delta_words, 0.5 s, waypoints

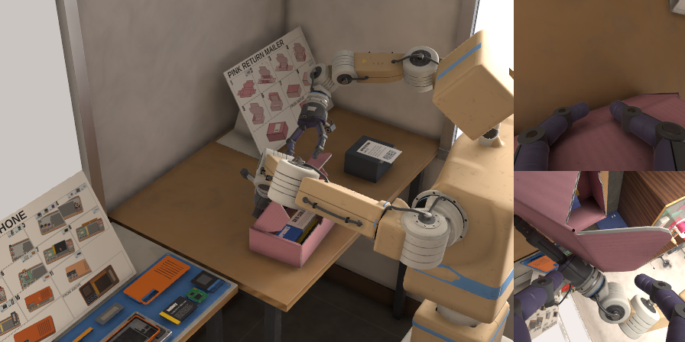R 117 1104 1667, -27 52 -81, 67 -50 -55, 76, tips 0 -47 146, 0 46 147. L 23 1263 1658, -3 83 56, 60 -44 67, 21, tips 0 19 145, 0 -18 146. Base. Camera 2135, 0 57 82, 100 0 0

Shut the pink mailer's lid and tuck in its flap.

R right 12 down 48 near 27 tipaway 2 cw 4 tipleft 1 open 1i500500500 L down 1 away 1 ccw 1t500500500i500500500 B500500500
